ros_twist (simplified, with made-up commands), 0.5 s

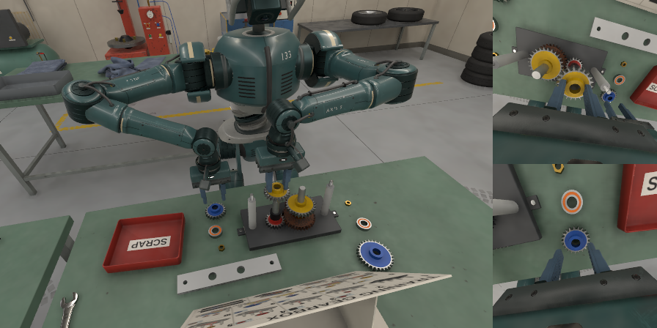R 307 -217 871, 0 0 -100, 1 -100 0, 47. L 405 -47 972, -1 -2 -100, 0 -100 2, 34. Base. Camera 873 -216 1443, -77 14 -62, 21 98 -3

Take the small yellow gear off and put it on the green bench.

right_twist: {linear: {x: 0.045, y: 0.108, z: 0.176}, angular: {x: 0.00, y: 0.00, z: 0.00}}
right_gripper: {position: 0.047}
left_twist: {linear: {x: -0.062, y: 0.144, z: 0.077}, angular: {x: 0.02, y: 0.00, z: 0.00}}
left_gripper: {position: 0.000}
cmd_vel: {linear: {x: 0.000, y: 0.000}, angular: {z: 0.000}}
